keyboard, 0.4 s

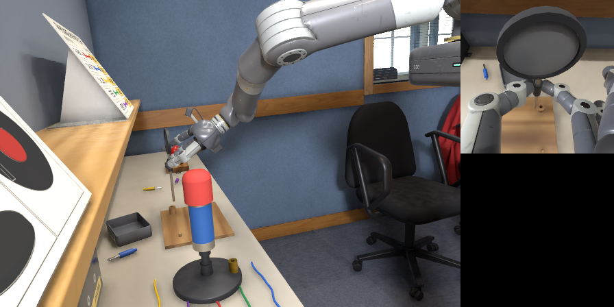R -201 242 975, -83 53 -16, -19 0 98, 6, tips 0 -16 175, 30 104 172, 0 14 178, -30 107 170. Base. Camera 430, -2 23 97, 100 8 0

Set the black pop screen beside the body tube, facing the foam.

> d59 r5 s73 k1 e1 x6 index 0 -2 1 ring 0 -4 2
